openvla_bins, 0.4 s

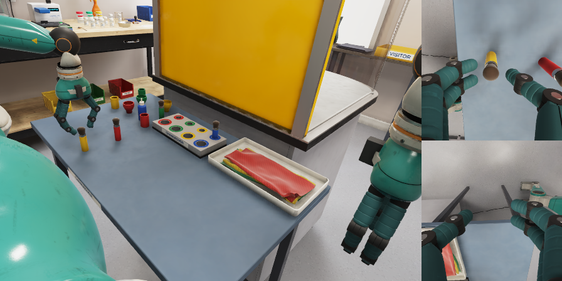R 216 129 366, -7 86 50, -70 31 -65, 49, tips 0 -34 145, 12 33 147, -12 33 147. L -383 -44 788, -7 86 50, 69 -32 65, 36, tips 0 27 145, 12 -26 147, -12 -26 147. Base. Camera 470, 7 -86 -50

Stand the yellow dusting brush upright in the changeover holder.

128 128 128 128 128 128 101 128 128 128 128 128 128 128 128 128 127 144 138 128 128 128 59 128 127 128 128 130 128 128 129 128 128 128 128
